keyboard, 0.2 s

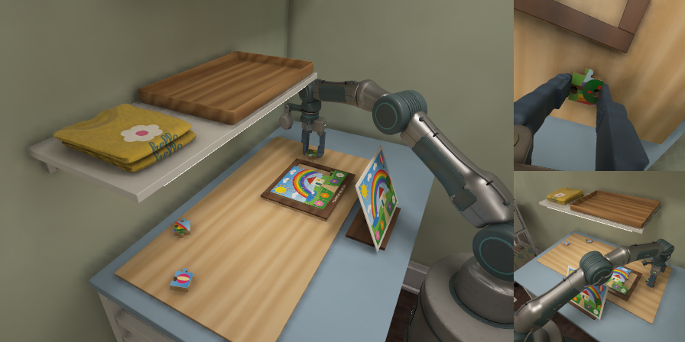R 192 670 1190, 0 100 0, -88 0 47, 44. Base. Camera 694, -1 54 84, 100 1 0

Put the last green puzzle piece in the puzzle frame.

> r5 x10
